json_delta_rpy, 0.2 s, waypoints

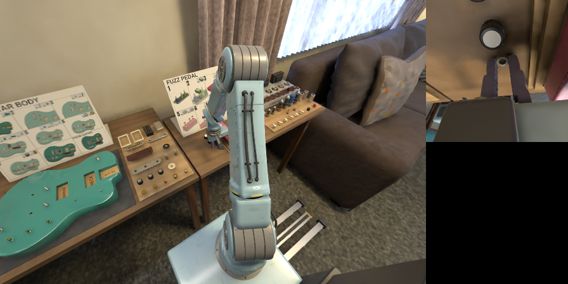R 482 -164 816, -1 0 -100, 0 -100 0, 15. Camera 7 142 1446, 58 -37 -73, -54 -84 0

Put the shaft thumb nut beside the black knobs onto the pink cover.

{"arm": {"position": {"x": 0.0, "y": 0.0, "z": 3.5}, "rotation": {"roll": 0.0, "pitch": 0.0, "yaw": 0.3}, "grip": 0.00}}
